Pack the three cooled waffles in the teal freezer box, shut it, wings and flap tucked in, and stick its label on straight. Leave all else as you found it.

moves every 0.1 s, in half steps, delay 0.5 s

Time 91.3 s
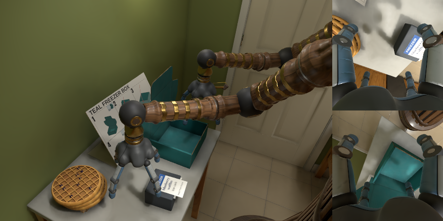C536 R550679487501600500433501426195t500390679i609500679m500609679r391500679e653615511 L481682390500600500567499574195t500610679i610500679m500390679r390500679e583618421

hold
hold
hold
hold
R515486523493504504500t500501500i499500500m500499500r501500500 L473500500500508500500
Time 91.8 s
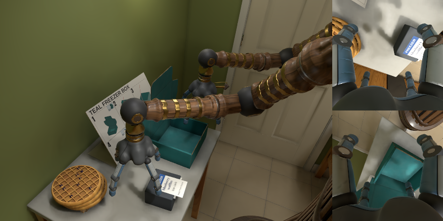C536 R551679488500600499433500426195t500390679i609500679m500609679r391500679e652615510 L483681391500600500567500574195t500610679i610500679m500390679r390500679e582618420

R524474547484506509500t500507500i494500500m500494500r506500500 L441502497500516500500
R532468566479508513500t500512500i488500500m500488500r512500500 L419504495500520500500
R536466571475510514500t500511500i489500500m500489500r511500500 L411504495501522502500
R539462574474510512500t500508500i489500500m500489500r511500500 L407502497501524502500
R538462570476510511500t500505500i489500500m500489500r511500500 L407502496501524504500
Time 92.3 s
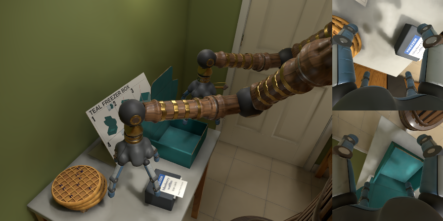C536 R550679487500600500433500426195t500390679i609500679m500609679r391500679e652615510 L482682390500600500567500574195t500610679i610500679m500390679r390500679e581618420

R531468562478508511500t500505500i489500500m500489500r511500500 L407502495501524504500e411470483
R524476547484506509500t500506500i489500500m500489500r511500500 L407504495501524504500
R514486525491504505500t500507500i489500500m500489500r511500500 L405502497501524504500
Rt500508500i489500500m500489500r511500500 L407504496501524504500
R501498498t500508500i489500500m500489500r511500500 L419502495501520504500
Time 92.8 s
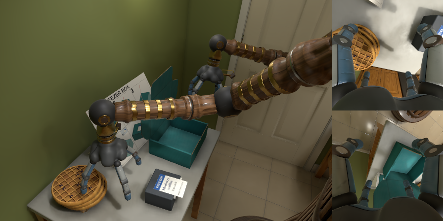C536 R560669505487597479428476435170t500405679i594500679m500594679r406500679e670617512 L458683390501600499581499558195t500610679i610500679m500390679r390500679e561616416

Rt500509500i489500500m500489500r511500500 L438500496501516504500
Rt500509500i489500500m500489500r511500500 L466498498501510504500
Rt500509500i488500500m500488500r512500500
Rt500509500i488500500m500488500r512500500
Rt500510500i488500500m500488500r512500500
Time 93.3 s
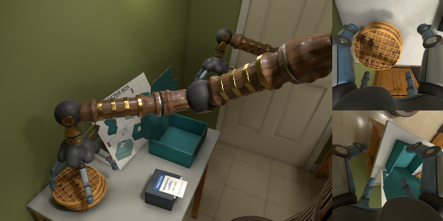C536 R564665514481593470427466441142t500415679i577500679m500577679r423500679e678618511 L433685390501600499592499539195t500610679i610500679m500390679r390500679e537607409

Rt500512500i487500500m500487500r513500500
Rt500512500i487500500m500487500r513500500
R501498496t500512500i487500500m500487500r513500500 L501498498
Rt500513500i487500500m500487500r513500500 L501498496
Rt500513499i487500499m500487499r513500499
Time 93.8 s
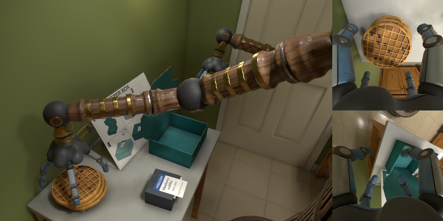C536 R564665514481593470427466441111t500430679i560500679m500560679r440500679e678618511 L426685390500600500594500533195t500610679i610500679m500390679r390500679e529604405

Rt500513499i493500499m500494499r507500499
Rt500513500i494500500m500494500r506500500
Rt500512500i496500500m500496500r504500500
Rt500501500i495500499m500495499r505500499
Rt500507496i485500494m500485494r515500494
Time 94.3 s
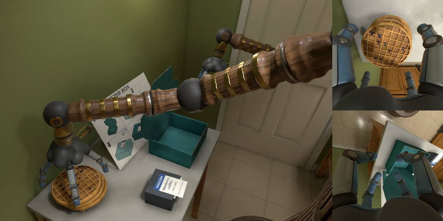C536 R563665513481593470427466441072t500449679i541500679m500541679r459500679e678618511 L426685389500600500594500533195t500610679i610500679m500390679r390500679e530604405

Rt500503500i499500500m500499500r501500500 Le495502491
Rt500506499i495500498m500495498r505500498 Le498514478
Rt500510497i489500495m500489495r511500495 Le500524466
Rt500500501i505500502m500504502r495500502 Le500526465
Le498522465
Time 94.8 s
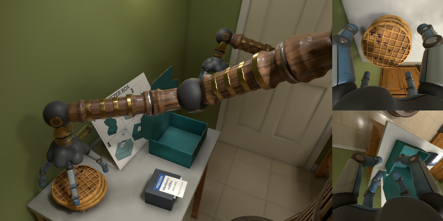C536 R563665513481593470427466441048t500464679i531500678m500532678r469500678e678618511 L426685389500600500594500533195t500610679i610500679m500390679r390500679e529604405

Le497520463
Le497518463
Le496516466
Rm500501500 Le494514466
Le494514464
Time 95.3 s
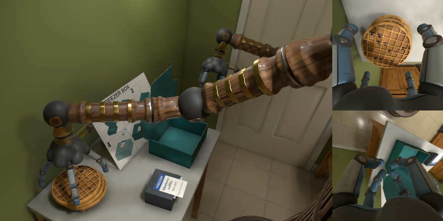C536 R564665513481593470427466441032t500472677i524500676m500524676r476500676e678618511 L426685389500600499594500533195t500610679i610500679m500390679r390500679e530609399

Le494512464
Le492510467
Le492508467
Le492506467
Le490504467
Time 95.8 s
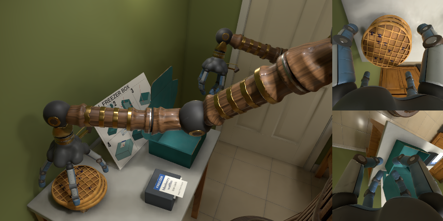C536 R564665513481593470427466441043t500469679i532500679m500531679r468500679e678618511 L426685389500600499594500533195t500610679i610500679m500390679r390500679e531615390

Le491504469
Le490502474
L504498499502500499500
hold
hold
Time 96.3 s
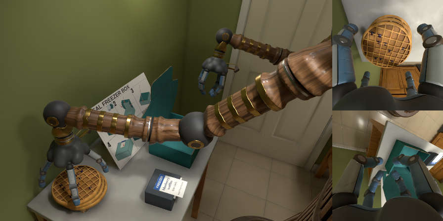C536 R563665513481593470427466441043t500469679i532500679m500531679r468500679e678618511 L426685389500600499594501533195t500610679i610500679m500390679r390500679e531618380

L500520500
L501544502
L502552501
L502546501
L502526499
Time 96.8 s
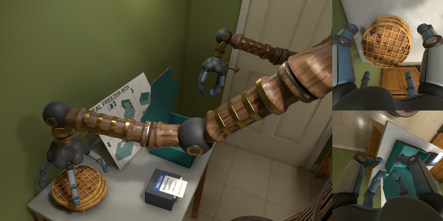C536 R563665513481593470427466441043t500469679i532500679m500531679r468500679e678618511 L426685389500600500594500533195t500610679i610500679m500390679r390500679e530620375

L504506499
hold
hold
hold
hold
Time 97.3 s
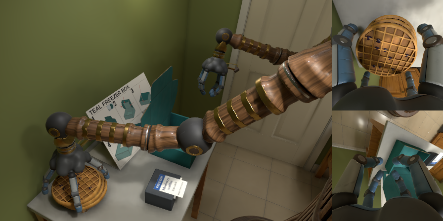C536 R563665513481593470427466441043t500469679i532500679m500531679r468500679e678618511 L426696390501600500594499533195t500610679i610500679m500390679r390500679e529619375

hold
L502496501
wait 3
Lt500494500i494500500m500506500r506500500
Lt500489500i489500500m500511500r511500500
Lt500489500i488500500m500512500r512500500
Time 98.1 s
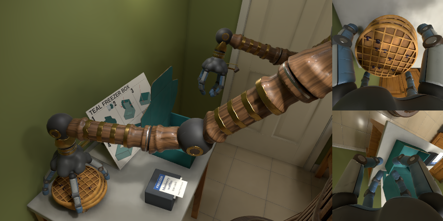C536 R563665513481593470427466441043t500469679i532500679m500531679r468500679e677618511 L426696390500600500594500533195t500610679i610500679m500390679r390500679e530620375

Lt500491500i489500500m500511500r511500500
Lt500494500i491500500m500499500r509500500
Li502500500r499500500
Lt500504501i495500501m500506501r504500501
Lt500501502i489501502m500513502r510501502
Lt500497502i485500502m500517502r515500502
hold
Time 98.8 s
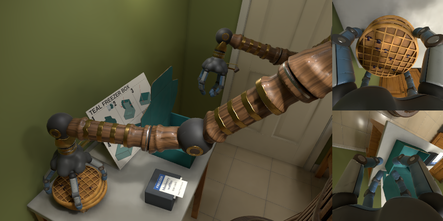C536 R563665513481593470427466441043t500469679i532500679m500531679r468500679e678618511 L426696390500600500594500533175t500597679i597500679m500403679r403500679e530620375

hold
hold
L506480498r512498502
L510448499
L535440504i489498502
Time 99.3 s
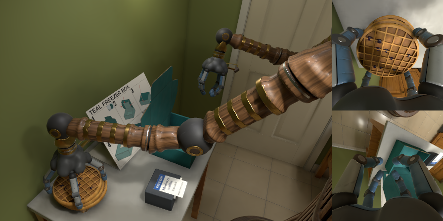C536 R563665513481593470427466441043t500469679i532500679m500531679r468500679e678618511 L426696390500600500594500533173t500597680i595502679m500405679r406501679e530620375

L571458508r510498502
L598482508
L605490510
L606496512
L606498512
L605498510
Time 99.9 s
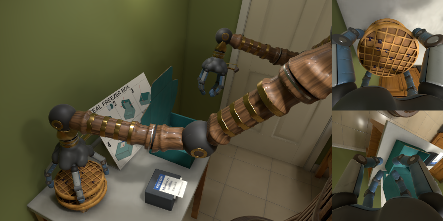C536 R563665513481593470427466441043t500469679i532500679m500531679r468500679e678618511 L431687391500600500594500533172t500597680i593502680m500405679r407501680e533622375

L605496510
L605496510i491498501r509498501
L605498510
L605498515
L603498523
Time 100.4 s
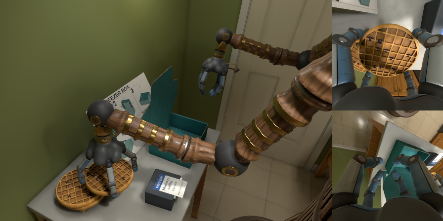C536 R564665513481593470427466441043t500469679i532500679m500531679r468500679e677618511 L459685394499600500594501533172t500597680i593502680m500405679r407501680e557636370

L596498536
L588498551
L576498567
L564500581
L552498589
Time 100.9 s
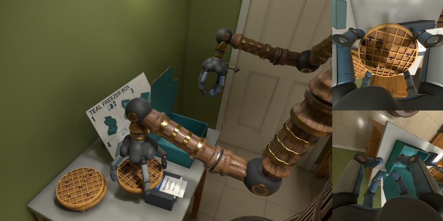C536 R564665513481593470427466441043t500469679i532500679m500531679r468500679e677618512 L488684397499600500594501533171t500597680i592501680m500406680r408501680e579643359

L543498594
L537498595
L537500595
L537498595
L536498594
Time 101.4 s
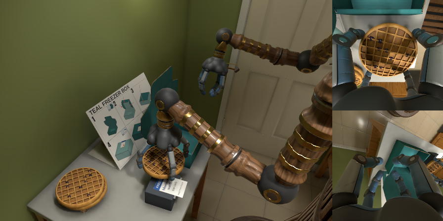C536 R564665513481593470427466441043t500469679i532500679m500531679r468500679e677618512 L507684412499600500594501533170t500596681i592502680m500407680r408501680e589644354

L536498594
L537498595
L533498588
L529498575
L521498548
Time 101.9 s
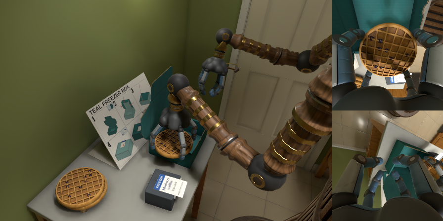C536 R564665513481593470427466441043t500469679i532500679m500531679r468500679e677618512 L519684441500600499594500533168t500596681i591502680m500408680r409501680e584643363

L510496518
hold
hold
hold
Li493499501
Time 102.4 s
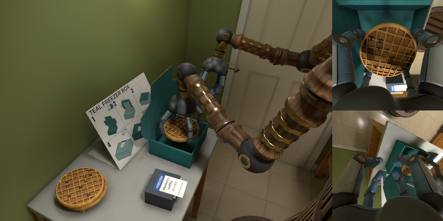C536 R564665514481593470427466441043t500469679i532500679m500531679r468500679e677618512 L528685465500600499594500533168t500595681i591502680m500408680r410501680e579640377

hold
L499500496
hold
L499498496i494498501
hold
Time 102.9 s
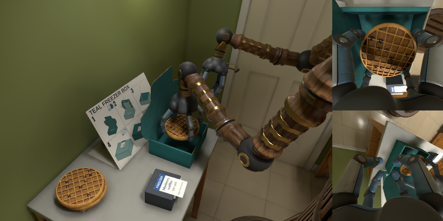C536 R564665513481593470427466441043t500469679i532500679m500531679r468500679e677618511 L529684466500600500594500533167t500595681i590502680m500408680r410501680e579640378

hold
L498524499
L496552501
L494568502
L494568500
L494566500
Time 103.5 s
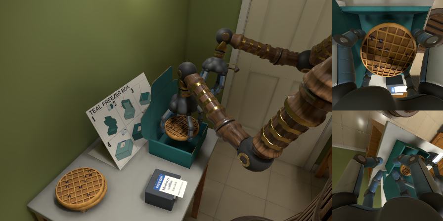C536 R564665513481593470427466441043t500469679i532500679m500531679r468500679e677618511 L528685466500600500594500533167t500595681i590502680m500409680r410501680e579640378

L496562499r506499501
L498548499t500498500
L499534498
L499516498
hold
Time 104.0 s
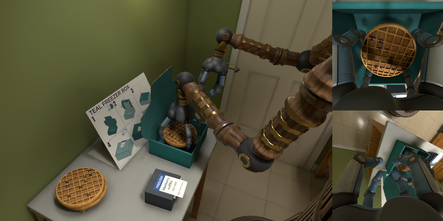C536 R564665514481593470427466441043t500469679i532500679m500531679r468500679e677618511 L527696467500600499594500533166t500595681i590502680m500409680r410501680e579640377

L501498496
Lt500498501
hold
hold
Lt500499500i497499500m500504500r503499500
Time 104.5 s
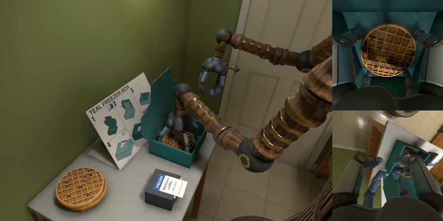C536 R564665514481593470427466441043t500469679i532500679m500531679r468500679e677618511 L526710467500600500594500533166t500595681i590502680m500409680r411502680e579640377

L499490498t500500499i501500500m500500501r499500500
L501460498t500501499m500499500
L503428497t500502500i502500500m500498500r498500500
L505406496t500503500i503500500m500498500r497500500
L503400489t500508499i510499499m500490499r490499499
L491416463t500512498i516499499m500485499r484499499
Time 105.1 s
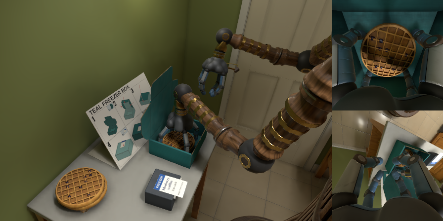C536 R564665514481593470427466441043t500469679i532500679m500531679r468500679e677618511 L526710467500600500594500533166t500595681i590502680m500409680r410502680e579640377

L478442434t500509499i515499499m500486499r485499499
L471470411i509499499m500491499
L466490400t500502500
L464500394t500502500
L464502394
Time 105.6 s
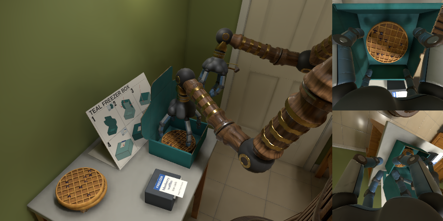C536 R564665514481593470427466441043t500469679i532500679m500531679r468500679e677618511 L527689466499600501594500533179t500601680i597501680m500402680r403501680e579640377

L465502396
L465502396r499500500
L465500398
L463500398
L454502403
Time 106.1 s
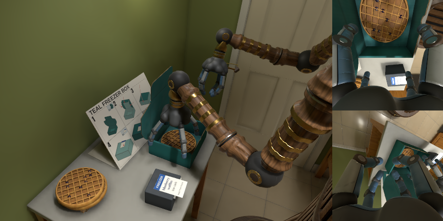C536 R564665513481593470427466441043t500469679i532500679m500531679r468500679e677618511 L518683441500600501594500533195t500610679i609500679m500390679r391500679e583643366

L445504408
L429502423
L417504437
L407506455
L399506470
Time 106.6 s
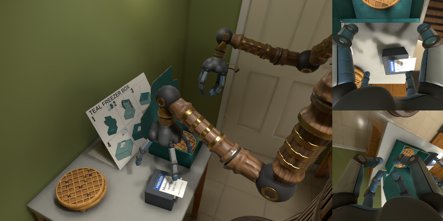C536 R564665513481593470427466441043t500469679i532500679m500531679r468500679e677618512 L508684414500600501594499533195t500610679i609500679m500390679r390501679e588644355

L396506481
L395506485
L395504485
L394504488
L394506488
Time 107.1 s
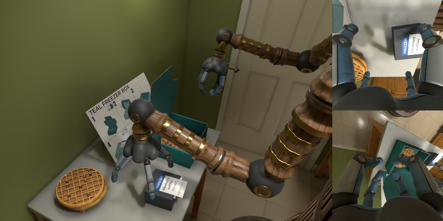C536 R564665513481593470427466441043t500469679i532500679m500531679r468500679e677618512 L485685397501600501594499533195t500610679i609500679m500390679r390500679e580643358

L394506488
L396504487
L398504489
L409502490
L427500493
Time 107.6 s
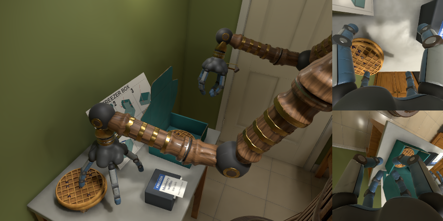C536 R564665513481593470427466441043t500469679i532500679m500531679r468500679e677618511 L456688393501600500594499533195t500610679i609500679m500390679r390500679e558636369

L459498496
hold
hold
hold
hold
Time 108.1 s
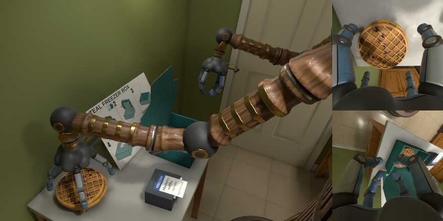C536 R563665513481593470427466441043t500469679i532500679m500531679r468500679e678618511 L429690390502600500594498533195t500610679i609500679m500390679r390500679e534623374

hold
L502498501
L503498503
hold
hold
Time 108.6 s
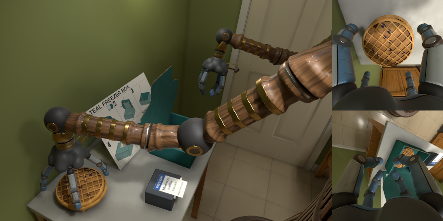C536 R564665513481593470427466441043t500469679i532500679m500531679r468500679e678618511 L426690389500600500594500533195t500610679i609500679m500390679r390500679e530620375

hold
L510520505
L517542509
L515552508
L507544502
L504526499
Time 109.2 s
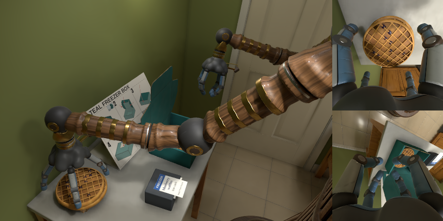C536 R563665513481593470427466441043t500469679i532500679m500531679r468500679e678618511 L426690390500600500594500533195t500610679i609500679m500390679r390500679e530620375

hold
hold
hold
hold
hold
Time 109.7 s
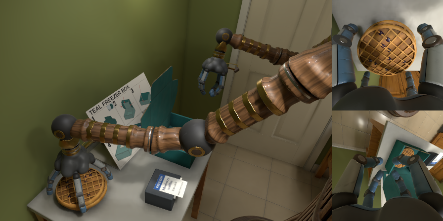C536 R563665513481593470427466441043t500469679i532500679m500531679r468500679e677618511 L428700392500600500594500533195t500610679i609500679m500390679r390500679e531621375

L501496498
hold
L503498497
hold
hold
Lt500497500i497500500m500503500r503500500
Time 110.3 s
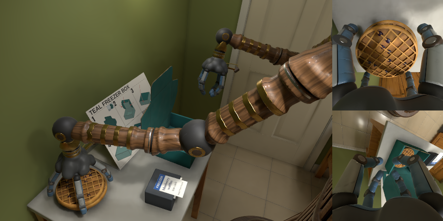C536 R563665513481593470427466441043t500469679i532500679m500531679r468500679e678618511 L428701392500600500594500533195t500610679i609500679m500390679r390500679e531621375

Lt500491500i491500500m500508500r509500500
Lt500488500i488500500m500512500r512500500
Lt500490500i488500500m500511500r510499500
Lt500493500i489500500m500511500r510499500
Lt500495500i502500500m500497500r504500500
L502496499t500505500i497499501m500503501r502500500
Lt500501501i491499502m500509502r506500502
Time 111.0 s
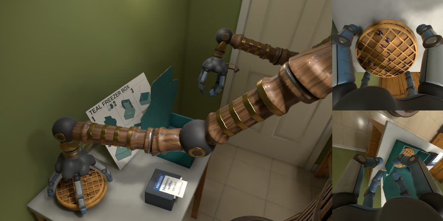C536 R563665513481593470427466441043t500469679i532500679m500531679r468500679e678618511 L429701391500600500594500533192t500606679i605500679m500394679r394501680e532621374

Lt500497502i484500502m500516502r512500502
hold
Lr512499502
Li487498502
L502492499
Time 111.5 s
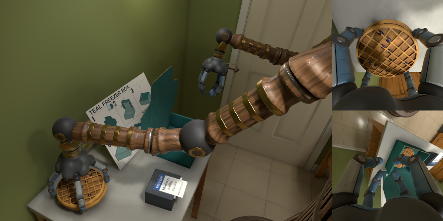C536 R563665513481593470427466441043t500469679i532500679m500531679r468500679e678618511 L429701391500600500594500533176t500597679i598500679m500401679r403500679e532621374

L504464499i488498502
L508434500
L537428504r509498502
L569444507i490498501m501512502
L592468508
L603486509
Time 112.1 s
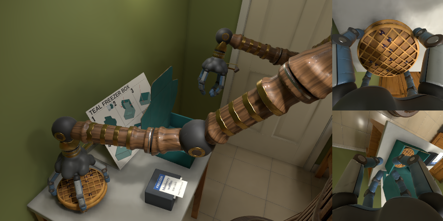C536 R563665513481593470427466441043t500469679i532500679m500531679r468500679e678618511 L429700391500600500594500533173t500598680i593502679m499405679r406502680e531621374

L607496510r508498501
L607496510
L608496512
L605496510
L605496510
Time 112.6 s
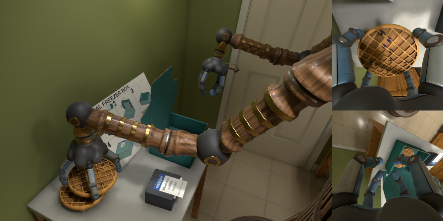C536 R564665513481593470427466441043t500469679i532500679m500531679r468500679e677618511 L444686393499600500594501533173t500598680i592501680m499405679r406502680e544629374

L607496510
L606496518m500512502
L602496528
L594496543
L586498558
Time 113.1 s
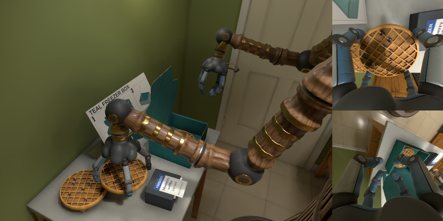C536 R564665513481593470427466441043t500469679i532500679m500531679r468500679e677618512 L472685395499600500594501533173t500598680i592501680m499405679r407501680e568640366

L572498572
L559498585
L546498593
L541500596
L537500597
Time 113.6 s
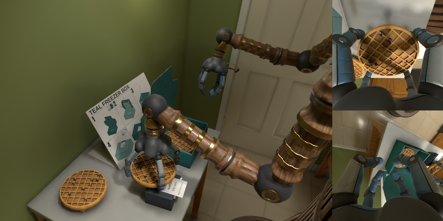C536 R564665513481593470427466441043t500469679i532500679m500531679r468500679e677618512 L499684403499600500594501533172t500598680i592501680m499406680r407502680e586644355

L537498595
L537498595
L537498595
L537498595m501510501
L536498594
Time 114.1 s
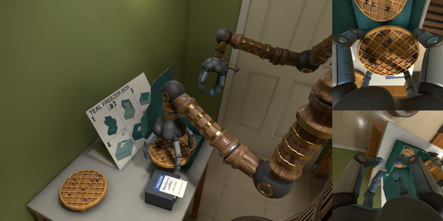C536 R564665513481593470427466441043t500469679i532500679m500531679r468500679e677618512 L514684428500600499594501533170t500597681i592501680m499407680r407501680e587644358

L533496582
L525496563
L514498533
L504498507
hold
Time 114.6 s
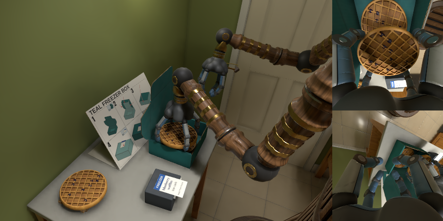C536 R564665513481593470427466441043t500469679i532500679m500531679r468500679e677618512 L524684455500600499594500534169t500597681i591501680m499408680r408501680e581642370

Lm502509501
hold
hold
L499498498
Lr506500500
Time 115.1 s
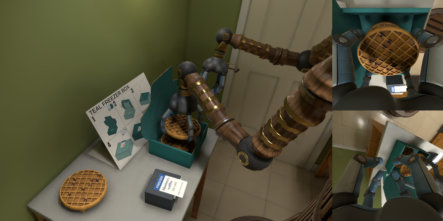C536 R564665514481593470427466441043t500469679i532500679m500531679r468500679e677618511 L528684467500600499594500533168t500596681i591501680m499408680r408501680e579639379

L499498496
hold
Lr504499501
Lm501508501
L499516498
L496544499
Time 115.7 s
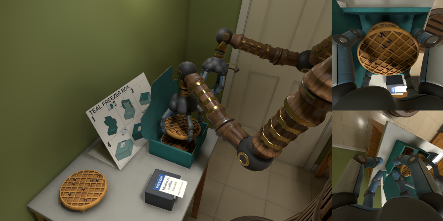C536 R564665514481593470427466441043t500469679i532500679m500531679r468500679e677618511 L528684467500600500594500533168t500596681i590502680m500409680r409501680e579639378

L494566500
L492572500r505500500
L494566500i493499501
L498550499
L501530498m501508501r504500501
